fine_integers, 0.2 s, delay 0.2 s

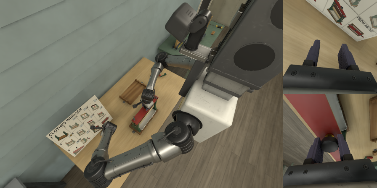R 299 -10 244, -1 -1 -100, 94 -35 0, 36. L 484 299 161, 42 6 -91, 30 -95 8, 44. Base. Camera 120 449 1203, 24 -48 -85, -86 -51 4
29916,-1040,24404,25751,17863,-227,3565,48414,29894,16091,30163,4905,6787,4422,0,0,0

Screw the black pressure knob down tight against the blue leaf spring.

30029,-704,24396,31052,4223,27,2599,48486,30012,16146,30172,4903,6804,4422,15,-1,2
